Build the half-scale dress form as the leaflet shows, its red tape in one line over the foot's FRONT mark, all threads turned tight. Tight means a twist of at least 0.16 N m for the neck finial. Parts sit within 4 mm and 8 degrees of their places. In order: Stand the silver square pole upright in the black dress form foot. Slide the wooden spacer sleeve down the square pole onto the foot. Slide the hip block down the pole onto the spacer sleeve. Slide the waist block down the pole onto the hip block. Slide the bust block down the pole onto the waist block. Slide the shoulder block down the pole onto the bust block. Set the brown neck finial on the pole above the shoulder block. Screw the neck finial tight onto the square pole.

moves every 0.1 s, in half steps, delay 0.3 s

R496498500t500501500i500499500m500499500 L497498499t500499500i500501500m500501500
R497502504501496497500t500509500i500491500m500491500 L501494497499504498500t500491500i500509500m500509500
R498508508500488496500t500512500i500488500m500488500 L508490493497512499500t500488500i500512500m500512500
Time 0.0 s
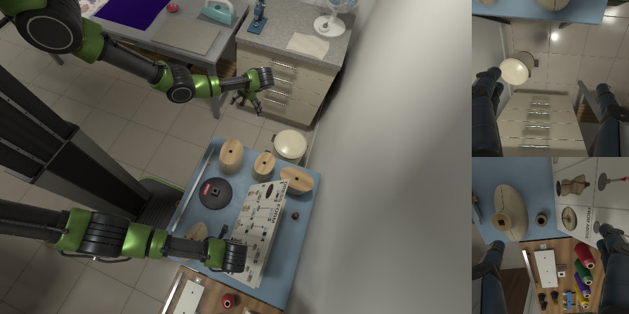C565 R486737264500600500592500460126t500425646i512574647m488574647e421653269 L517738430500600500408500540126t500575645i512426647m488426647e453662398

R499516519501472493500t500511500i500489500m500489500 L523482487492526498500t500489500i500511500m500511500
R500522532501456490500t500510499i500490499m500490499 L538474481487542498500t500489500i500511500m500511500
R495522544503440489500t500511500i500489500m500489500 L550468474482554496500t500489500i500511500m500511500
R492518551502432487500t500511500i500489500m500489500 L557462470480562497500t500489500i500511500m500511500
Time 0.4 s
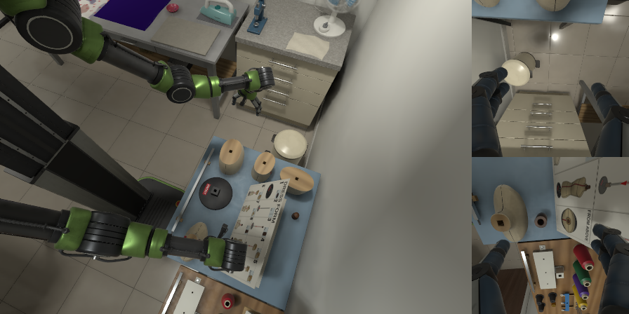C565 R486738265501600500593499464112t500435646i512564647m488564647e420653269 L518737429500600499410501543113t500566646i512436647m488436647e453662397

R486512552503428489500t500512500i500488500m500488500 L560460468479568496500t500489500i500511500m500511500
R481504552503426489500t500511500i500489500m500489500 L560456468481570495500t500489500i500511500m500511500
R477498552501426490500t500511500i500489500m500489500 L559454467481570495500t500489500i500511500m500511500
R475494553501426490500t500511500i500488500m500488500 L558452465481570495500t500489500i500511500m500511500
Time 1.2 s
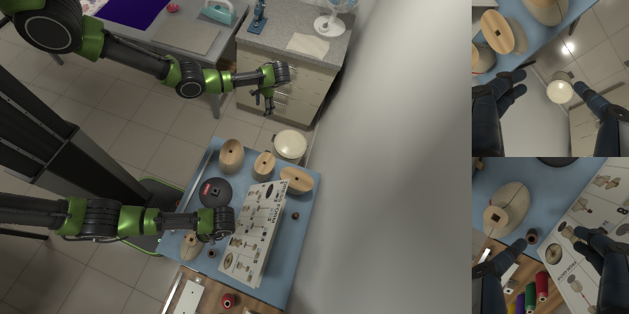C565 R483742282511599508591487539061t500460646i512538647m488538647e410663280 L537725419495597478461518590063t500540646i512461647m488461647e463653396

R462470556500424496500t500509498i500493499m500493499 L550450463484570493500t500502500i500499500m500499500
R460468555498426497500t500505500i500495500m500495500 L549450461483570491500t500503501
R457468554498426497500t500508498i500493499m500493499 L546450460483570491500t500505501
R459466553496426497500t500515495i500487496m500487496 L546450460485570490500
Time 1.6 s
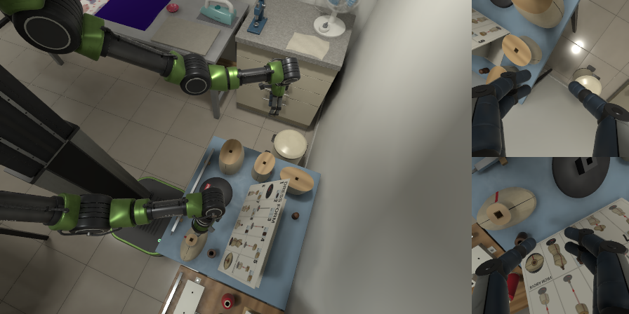C565 R478739291509599512565485574040t500471646i512528647m488528647e400669285 L547717413487595472501528596048t500532644i512467646m488467646e468647395

R459464553496426497500t500504499i500496499m500496499 L543450462488568491500
R459464553495426496500t500497502i500502501m500502501 L541450463488566491500
R456464552495426496500 L532458468491554492500
R456462552495424496500 L523468476493542492500
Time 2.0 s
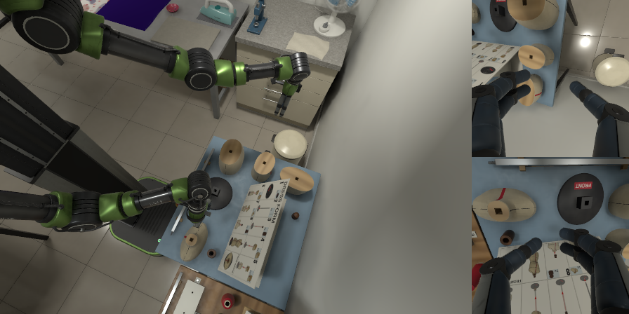C565 R472733301505599514528485595018t500483643i512518645m488518645e391674288 L555709406479593470540536584055t500536645i512465646m488465646e474641394

R456460552495424496500 L512480484495526496500
R455460551494426497500t500499500
R453460552494426497500 L498492497
R453460552494426497500
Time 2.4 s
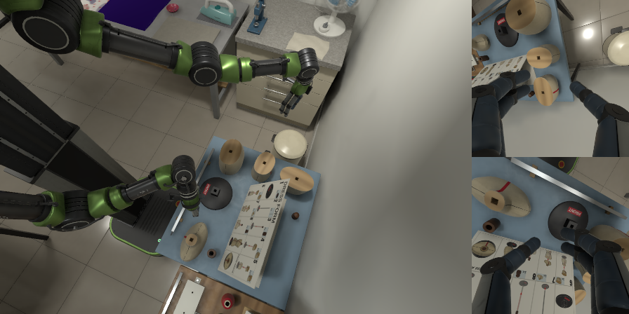C565 R465727310501599512484488598028t500477646i512522647m488522647e382677289 L561703402474593473565538566055t500536645i512464646m488464646e478634392

R453460552493426495500
R453460552493426495500
R454460549493428495500
R456462548493430495500
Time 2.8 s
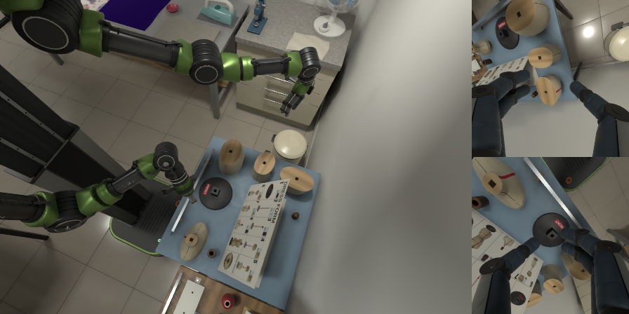C565 R458720319498600508444493582029t500477646i512522647m488522647e374679289 L562703401473592473567538563055t500536645i512464646m488464646e479632392

R463468539493442495500
R471474530494456497500
R480484518496472497500
hold
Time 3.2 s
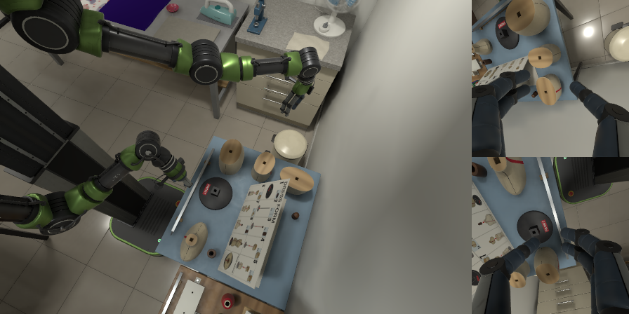C565 R451714327499600502415498552029t500477646i512522647m488522647e367680288 L562703401474592473567538563055t500536645i512464646m488464646e479632392

hold
R497498499
hold
hold
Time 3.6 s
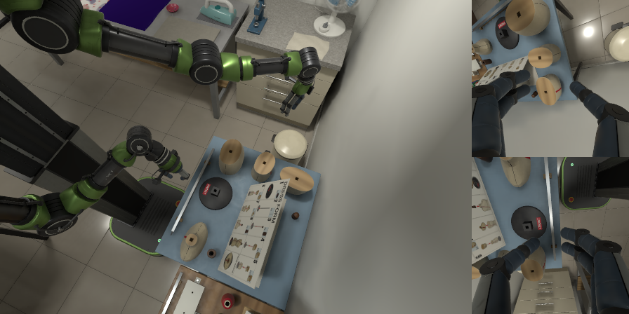C565 R448711330500600500407501538029t500477646i512522647m488522647e365681287 L562703401474592472567538563055t500536645i512464646m488464646e479632392

hold
hold
R496498497 L494496497
R495498498 L491494496
hold
R495498498
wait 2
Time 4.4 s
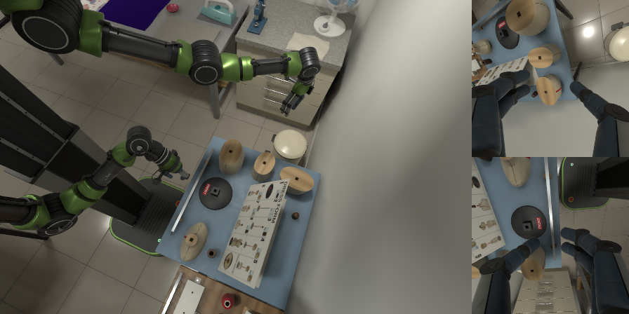C565 R448711330500600500407500538029t500477646i512522647m488522647e365681287 L562702401474592473567538563055t500536645i512464646m488464646e479633392

hold
R497502499 L495498498
R497508499e504510503 L495506498e500508500
R497520499e504522503 L495518498e500520500
R497532499e504536503 L495532498e503532501
R497544499e504546503 L496542500e503542501
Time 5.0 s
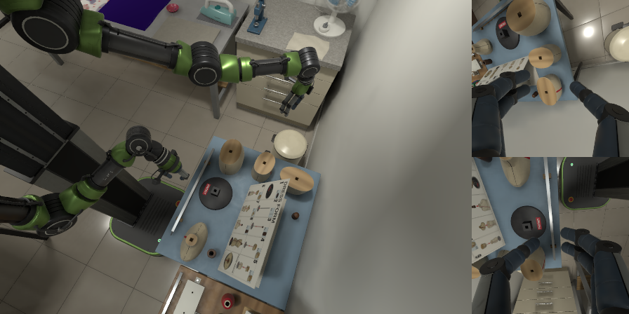C565 R448711330500600500407500538029t500477646i512522647m488522647e365681287 L561702401474592473567538563055t500536645i512464646m488464646e478634392

R499554498e503552501 L496554500e503548501
R497566499e500556500 L497564499e504548500
R497568499e500556500 L496566497e504548500
R496564497e500556500 L496560497e504548500
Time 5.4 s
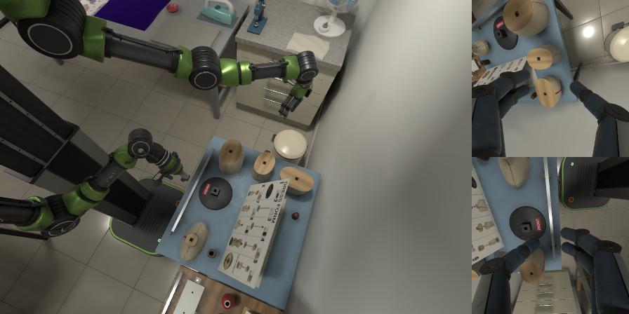C565 R448716330500600500407500538029t500477646i512522647m488522647e365686287 L561707401474592473567538563055t500536645i512464646m488464646e478639392

R496556497e503554501 L496552497e503550501
R496554497e503554501 L496550500e503550501
R497554499e504554503 L496552500e503550501
R497554499e504554503 L496554500e503550501
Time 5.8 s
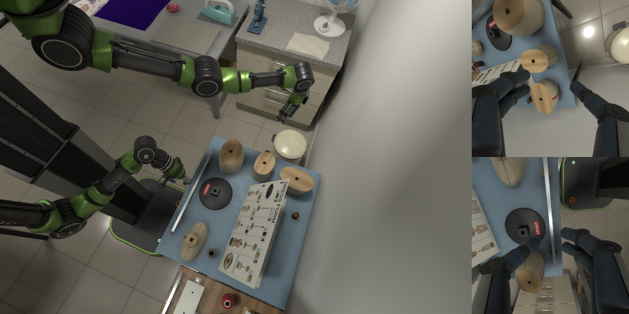C565 R448727330500600500407500538029t500477646i512522647m488522647e364695287 L561718401474592472567538563055t500536645i512464646m488464646e478648392

R497552499e504554503 L496552497e503552501
R497552499e504554503 L496550497e502552499
R497554499e504554503 L496552497e502552499
R497554499e503554501 L495552498e503550501
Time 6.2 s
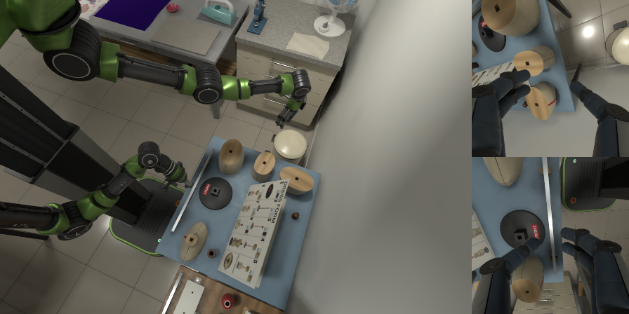C565 R448737330500600500407500538029t500477646i512522647m488522647e364705287 L561728401474592473567538563055t500536645i512464646m488464646e478658392

R497554499e503554501 L496552500e503548501
R497554499e503554501 L497552499e503548501
R497556499e503556501 L497554499e503550501
R497556499e503556501 L496554497e503552501
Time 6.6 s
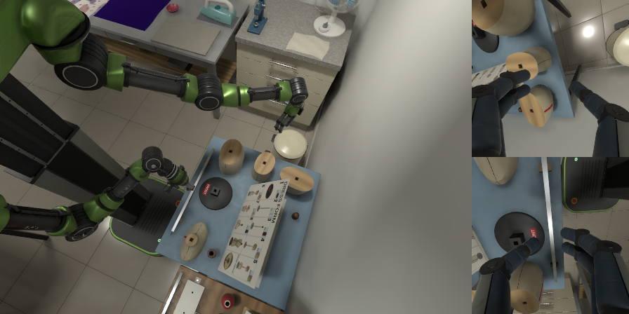C565 R448746330500600500407500538029t500477646i512522647m488522647e364714287 L561737401474592473567538563055t500536645i512464646m488464646e478667392

R497554499e504556503 L496552497e502552499
R497554499e503556501 L495552498e502552499
R497552499e504554503 L496550500e503552501
R499550498e504554503 L496548500e501552502
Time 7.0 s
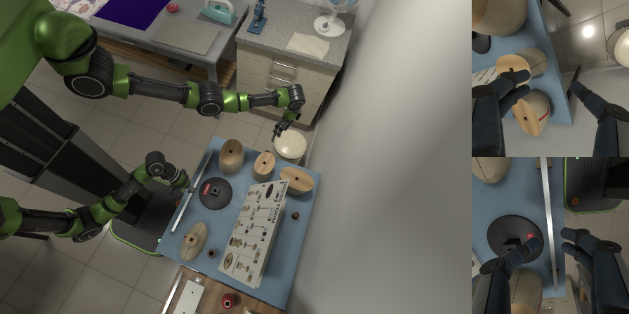C565 R448756330500600500407500538029t500477646i512522647m488522647e364724287 L561747401474592473567538563055t500536645i512464646m488464646e479676392

R499544498e505554504 L497542499e500554500
R499534498e506546503 L497532499e500546500
R497520499 L496518497
hold
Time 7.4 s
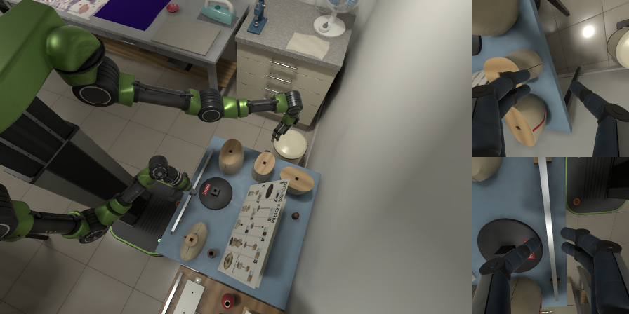C565 R447765330500600500407500538029t500477646i512522647m488522647e364733287 L561756401474592473567538563055t500536645i512464646m488464646e478686392

hold
hold
R497510499 L496500500
R499520498
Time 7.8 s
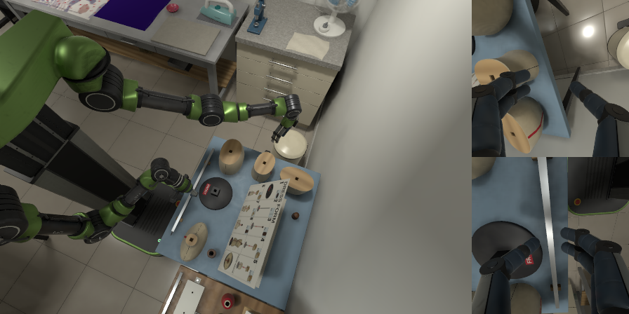C565 R448769330500600500407500538029t500477646i512522647m488522647e365739287 L561760401474592473567538563055t500536645i512464646m488464646e478692392

R500536500
R500548500
R500556500
R500556500501500502500t500504500i500496500m500496500
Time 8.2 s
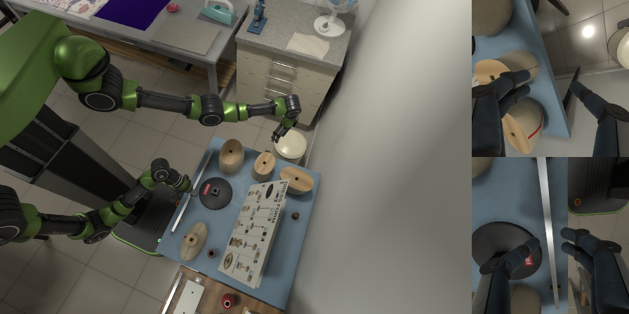C565 R448771330500600500407500538029t500477646i512522647m488522647e364739287 L561760401474592473567538563055t500536645i512464646m488464646e478692392

R500546500t500505500i500495500m500495500
R500534500t500505500i500495500m500495500
R499518498t500505500i500495500m500495500
Rt500505500i500495500m500495500
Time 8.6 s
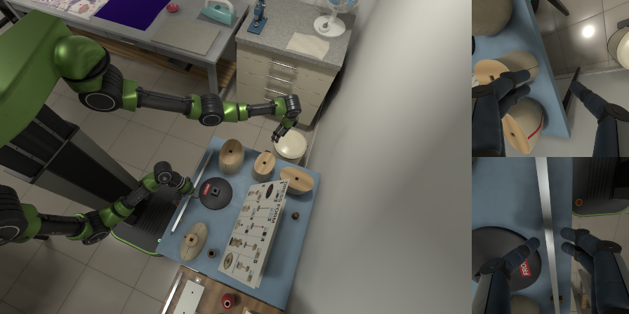C565 R448779330500600500407500538028t500477646i512522647m488522647e363739286 L561760401474592473567538563055t500536645i512464646m488464646e478692392

R497502499t500505500i500495500m500495500
Rt500505500i500495500m500495500
R497500499t500505500i500495500m500495500
Rt500500499i500495500m500495500
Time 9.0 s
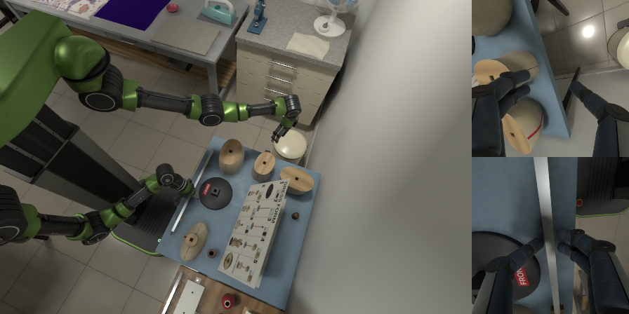C565 R448784330499600500407499538015t500483646i512516647m488516647e363739286 L561760401474592473567538563055t500536645i512464646m488464646e478692392

Rt500506497i500496498m500496498
Rt500515493i500489495m500490495
R499494498t500524488i500484492m500484492
R499484498t500524487i500483491m500483491
R497466499t500523488i500482492m500482492
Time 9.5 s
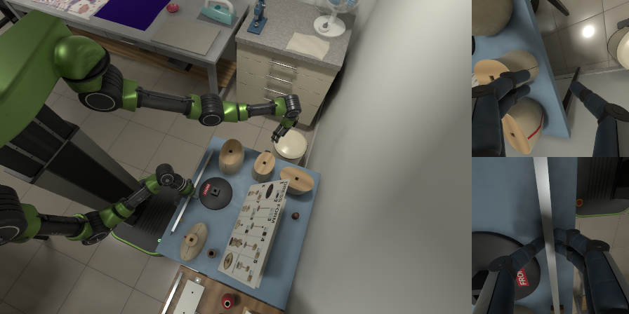C565 R448784331499600500407499538009t500486646i512512647m488511647e363739286 L561760401474592473567538563055t500536645i512464646m488464646e478692392

R497448499i500482491m500482491
R497442499
R498448501t500521489m500481491
R498464501
